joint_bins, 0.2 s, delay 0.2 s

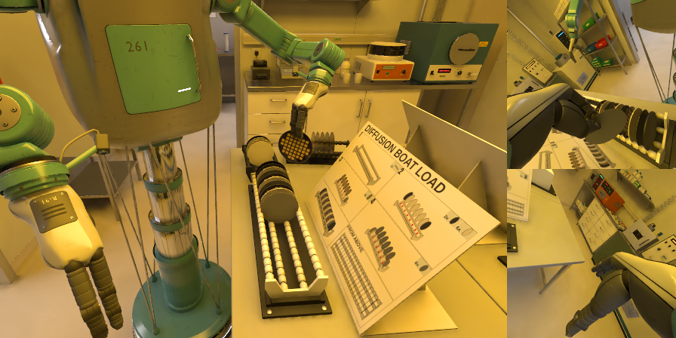R joints 85 56 -113 107 36 -48 78, 487 -274 213, 0 0 -100, 100 0 0, 96, tips 15 -12 123, 21 106 124, 4 106 125. L joints 1 60 -10 117 89 -65 -44, 334 270 236, -2 -10 -100, -39 92 -8, 0, tips 15 -41 123, 21 -53 124, 4 -52 125. Torso joints 518. Base. Camera 787 -267 517, -66 56 -50, 64 77 1

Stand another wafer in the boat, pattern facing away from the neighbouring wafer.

128 128 128 128 128 128 128 255 128 128 128 128 128 128 128 128 128 146 108 113 132 90 123 179 0 128 128 128 128 128 128 128 128 128 128 128 128 128
